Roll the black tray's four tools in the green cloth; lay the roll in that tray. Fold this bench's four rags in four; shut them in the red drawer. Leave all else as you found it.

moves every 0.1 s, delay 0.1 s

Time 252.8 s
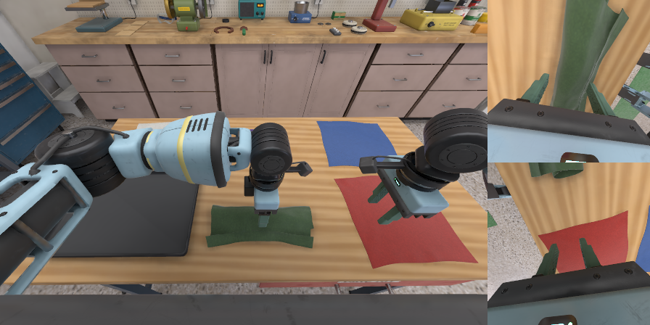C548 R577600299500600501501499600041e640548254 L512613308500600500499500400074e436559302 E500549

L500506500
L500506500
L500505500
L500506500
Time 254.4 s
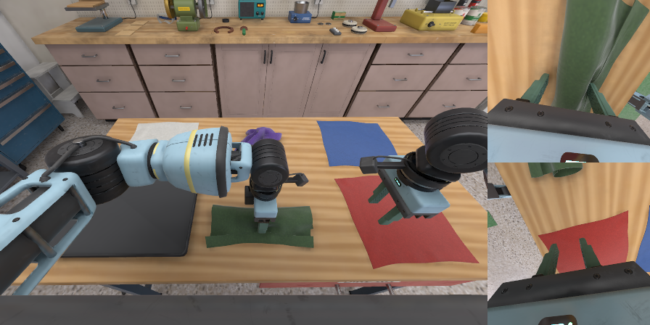C548 R577600298501600501501499600041e640548254 L513622308500600499499499400072e436563301 E500549

L499503501
hold
hold
hold
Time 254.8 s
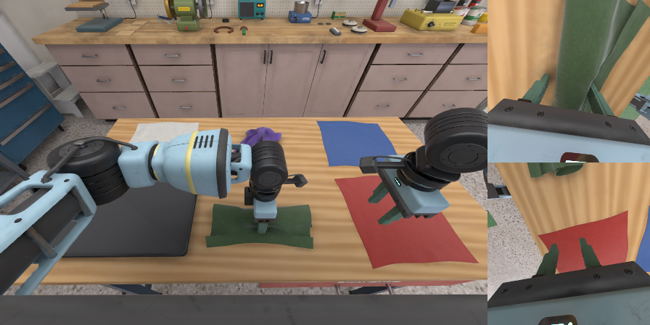C548 R577600298500600501501499600041e640548254 L512623308500600499499499400071e436564301 E500549

hold
hold
L500500501501500500460
L500500501501500500460
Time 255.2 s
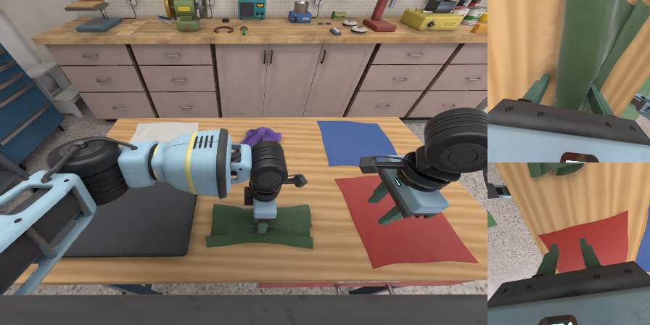C548 R577600298500600501501499600041e640548254 L512623308500600499499499400064e436564301 E500549

L500501501500500500460
L500501500500500500490
L500502500500500500490
L500502501501500500490
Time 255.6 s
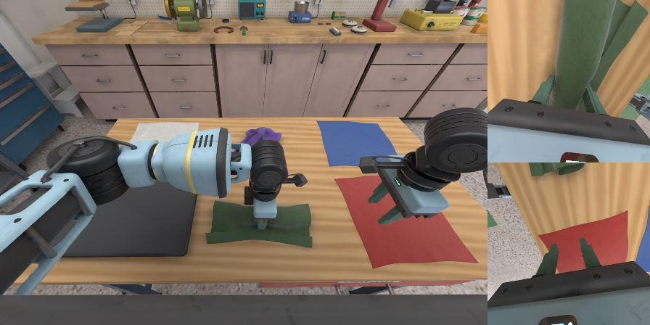C548 R577600298500600501501499600041e640548254 L513622308500600499499499400053e436564301 E500549

hold
hold
hold
hold
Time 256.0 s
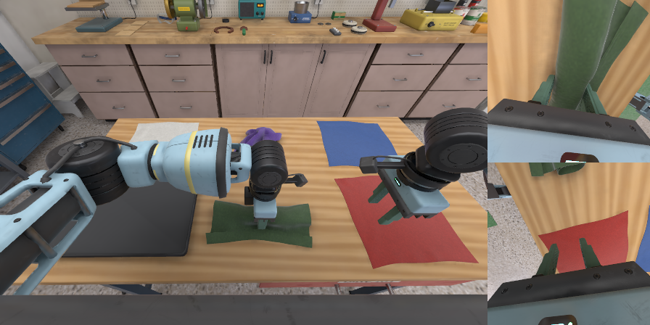C548 R577600298500600501501499600041e640548254 L513622308500600499499499400053e436564301 E500549

hold
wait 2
L500499500
L499496501
L499491501
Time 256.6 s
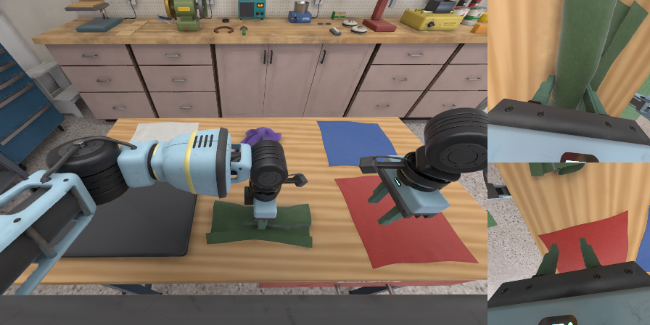C548 R577600298500600501501499600041e640548254 L513622308500600499499499400053e436563301 E500549

L499487501
L500484501
L498483503500500500490
L496478502500500500490
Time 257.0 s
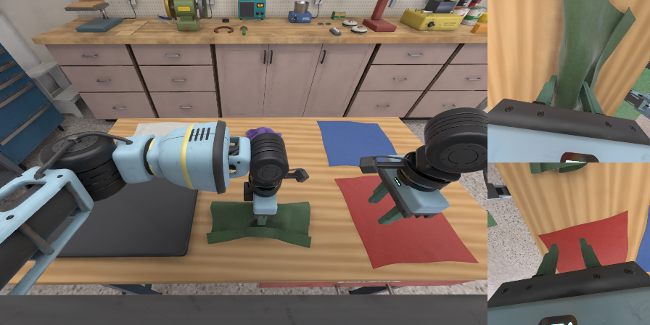C548 R577600298500600501501499600041e640548254 L512616309500600500499500400041e435560302 E500549

L493473502500500500490
L489472502500500500490
L486475503500500500490
L482483504500500500477
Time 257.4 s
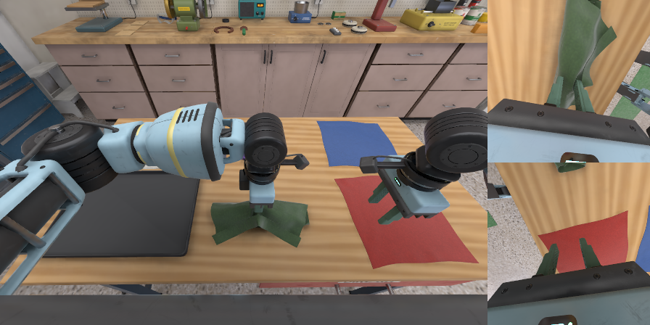C548 R577600298500600501501499600041e640548254 L508605310500600500499500400018e431555303 E500549

L485492503
hold
L499500500
hold
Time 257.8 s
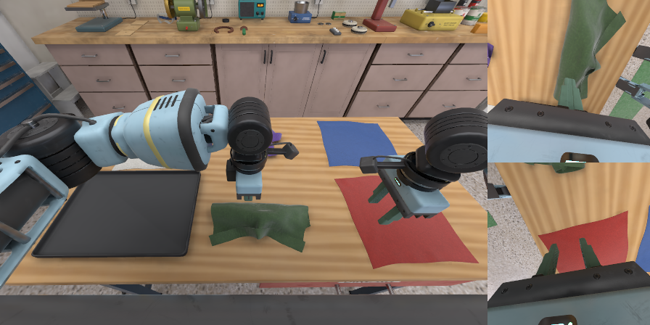C548 R577600298501600501501499600041e640548254 L504601311501600500499500400000e427554302 E500549

L500500500
R497500501500500500503 L498500500500500500510
R490501502 L496500500500500500508
R483502504500500500506 L493501500500500500516
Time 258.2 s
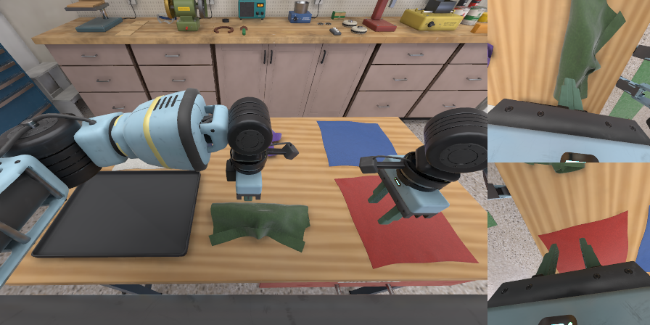C548 R576600299500600501501499600044e639548256 L503602310500600500499500400007e426554302 E500549

R477502505 L490502500
R473503506500500500505 L488503500500500500519
R471504507 L488504500
R470505507500500500506 L487505500500500500512
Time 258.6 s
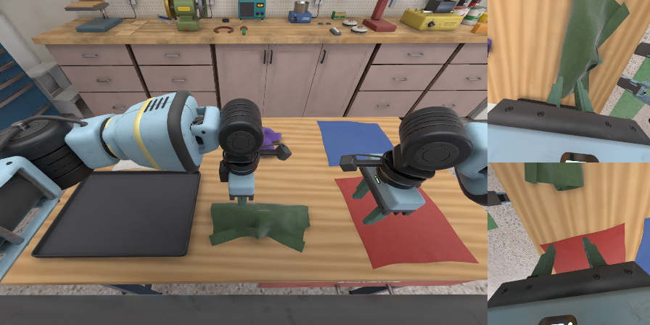C548 R566601301501600500501500600053e633551266 L499602310500600500499500400029e422554301 E500549

R469505507 L487505500
R470505507500500500504 L487505499500500500510
R473506506e480502522 L488505499
R477507504500500500503 L489506499500500500507
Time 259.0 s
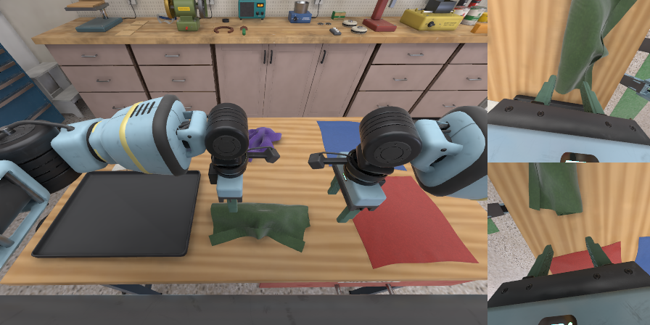C548 R553603304501600500501500600063e624553277 L493605310501600500499500400050e416556300 E500549

R481506503 L491506500
R484507503500500501503 L492506500500500500506
R486510503 L493508500
R487512502500500500503 L494510499500500500505
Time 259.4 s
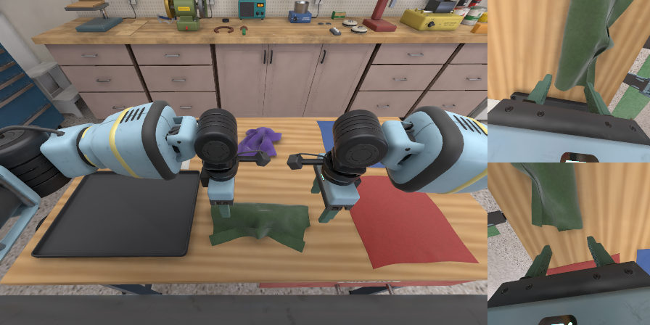C548 R545606305500600500501500600069e618555283 L489607310501600500499500400063e413557299 E500549

R489512502 L494511499
R490513502 L495511499500500500504
R491513501 L495511500
R493512500 L496510500
